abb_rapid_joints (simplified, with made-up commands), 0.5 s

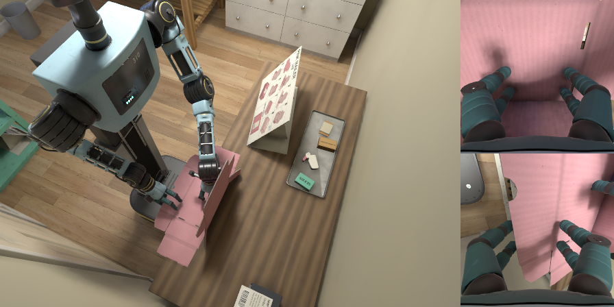R joints -53 -5 -7 115 -16 -31 9, 243 -184 7, 53 -1 -85, 85 1 53, 64, tips 18 -40 132, 19 40 131, -19 40 131, -19 -40 131. L joints 34 -7 -71 57 30 -78 -29, 380 -70 18, -1 1 -100, 1 100 1, 75, tips 18 46 131, 19 -46 131, -19 -46 131, -19 46 131. Torso joints 857. Base. Camera 609 -398 1113, -19 43 -89, 91 41 0
T_ROB_R: MoveAbsJ [-52.9,-4.8,-7.3,114.9,-16.2,-31.0,9.4], v10, fine, tool0;
T_ROB_R: g_MoveTo 63.5;
T_ROB_R: Set_thumb [18.5,-39.7,131.5];
T_ROB_R: Set_index [18.6,40.0,130.9];
T_ROB_R: Set_middle [-18.6,39.7,131.0];
T_ROB_R: Set_ring [-18.6,-39.8,131.4];
T_ROB_L: MoveAbsJ [33.7,-7.0,-70.7,57.3,30.1,-78.3,-29.4], v10, fine, tool0;
T_ROB_L: g_MoveTo 75.4;
T_ROB_L: Set_thumb [18.1,45.8,131.3];
T_ROB_L: Set_index [18.6,-45.8,131.1];
T_ROB_L: Set_middle [-18.6,-45.7,131.2];
T_ROB_L: Set_ring [-18.6,45.6,131.2];
Set_torso [856.8];
Set_base [0.0,0.0,0.0];

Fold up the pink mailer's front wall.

T_ROB_R: MoveAbsJ [-52.7,0.6,-8.4,124.8,-7.8,-43.3,7.4], v80, fine, tool0;
T_ROB_R: g_MoveTo 6.0;
T_ROB_R: Set_thumb [18.5,-14.5,126.5];
T_ROB_R: Set_index [18.6,2.1,120.9];
T_ROB_R: Set_middle [-18.6,1.8,121.0];
T_ROB_R: Set_ring [-18.6,-2.5,121.5];
T_ROB_L: MoveAbsJ [33.4,-8.4,-70.7,53.0,29.9,-75.2,-30.4], v40, fine, tool0;
T_ROB_L: g_MoveTo 75.2;
T_ROB_L: Set_thumb [19.1,45.7,131.0];
T_ROB_L: Set_index [18.6,-46.0,131.1];
T_ROB_L: Set_middle [-18.6,-45.9,131.2];
T_ROB_L: Set_ring [-18.6,45.9,131.2];
Set_base [0.2,0.0,0.0];
